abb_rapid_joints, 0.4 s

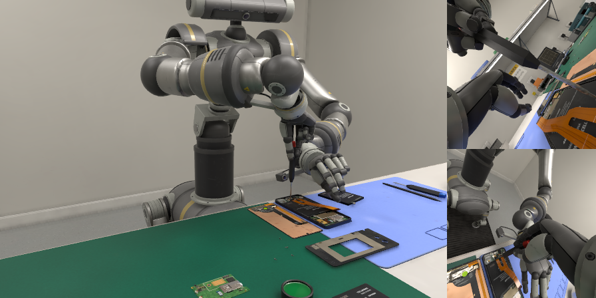R joints 103 33 -77 65 120 -93 -94, 676 -138 116, -1 9 -100, -58 81 8, 2, tips 13 32 104, 20 47 106, 5 46 105, -8 36 47, -19 35 43. L joints 79 11 -82 76 -42 -47 83, 780 -107 55, 82 -10 -57, -48 43 -77, 19, tips 13 -24 104, 20 -55 105, 6 -55 105, -8 -34 56, -18 -32 50. Torso joints 164. Camera 1250 -619 298, -86 46 -23, 48 88 0
T_ROB_R: MoveAbsJ [103.2,33.3,-76.8,64.6,120.0,-93.1,-94.4], vmax, fine, tool0;
T_ROB_R: g_MoveTo 1.9;
T_ROB_R: Set_thumb [12.9,32.0,103.7];
T_ROB_R: Set_index [20.4,46.8,105.5];
T_ROB_R: Set_middle [4.5,46.2,104.6];
T_ROB_R: Set_ring [-8.3,36.4,47.1];
T_ROB_R: Set_little [-18.7,35.2,42.9];
T_ROB_L: MoveAbsJ [79.1,10.7,-82.2,76.3,-42.3,-46.6,83.4], vmax, fine, tool0;
T_ROB_L: g_MoveTo 18.7;
T_ROB_L: Set_thumb [12.8,-23.6,104.4];
T_ROB_L: Set_index [19.8,-55.3,105.2];
T_ROB_L: Set_middle [5.8,-54.6,105.4];
T_ROB_L: Set_ring [-8.4,-33.7,55.6];
T_ROB_L: Set_little [-18.4,-32.5,50.5];
Set_torso [164.1];

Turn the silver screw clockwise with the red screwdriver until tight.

T_ROB_R: MoveAbsJ [110.7,18.1,-91.5,46.1,118.5,-114.8,-134.6], vmax, fine, tool0;
T_ROB_R: g_MoveTo 0.2;
T_ROB_R: Set_thumb [14.0,41.7,100.3];
T_ROB_R: Set_index [18.8,39.0,103.1];
T_ROB_R: Set_middle [4.6,41.0,102.1];
T_ROB_R: Set_ring [-8.3,36.5,46.9];
T_ROB_R: Set_little [-18.4,35.2,42.9];
T_ROB_L: MoveAbsJ [79.0,10.7,-82.2,76.3,-42.4,-46.6,83.4], vmax, fine, tool0;
T_ROB_L: g_MoveTo 18.9;
T_ROB_L: Set_thumb [13.1,-22.8,104.4];
T_ROB_L: Set_index [20.5,-55.2,105.0];
T_ROB_L: Set_middle [5.8,-54.7,105.4];
T_ROB_L: Set_ring [-8.4,-33.8,55.1];
T_ROB_L: Set_little [-18.2,-32.4,50.5];
